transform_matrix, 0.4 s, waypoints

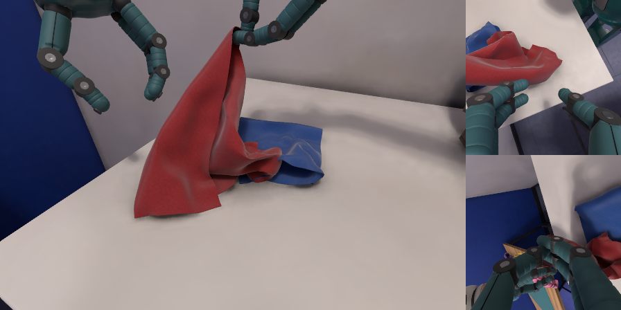R 494 167 155, 1 71 -71, -26 -68 -68, 0, tips 0 3 142, 12 0 146, -12 3 148. L 359 257 103, -18 -43 -88, -91 42 -2, 42, tips 0 30 145, 12 -29 147, -12 -29 147. Base. Head 26 35. Camera 187 38 192, 73 36 -58, 44 -90 0
right matrix: 0.966 -0.258 0.010 0.494 -0.189 -0.682 0.706 0.167 -0.175 -0.684 -0.708 0.155; gripper: 0.000; thumb: 0.000 0.003 0.142; index: 0.012 0.000 0.146; middle: -0.012 0.003 0.148
left matrix: -0.383 -0.905 -0.184 0.359 -0.795 0.424 -0.434 0.257 0.471 -0.020 -0.882 0.103; gripper: 0.042; thumb: 0.000 0.030 0.145; index: 0.012 -0.029 0.147; middle: -0.012 -0.029 0.147
base: 0.000 0.000 0.000
head: 0.451 0.618

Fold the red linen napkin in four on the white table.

right matrix: 0.966 -0.258 0.010 0.494 -0.189 -0.682 0.707 0.167 -0.175 -0.685 -0.707 0.155; thumb: 0.000 0.019 0.132; index: 0.012 -0.016 0.136; middle: -0.012 -0.017 0.136
left matrix: -0.502 -0.850 -0.162 0.352 -0.800 0.527 -0.286 0.237 0.328 -0.014 -0.944 0.098
base: -0.001 0.000 0.000
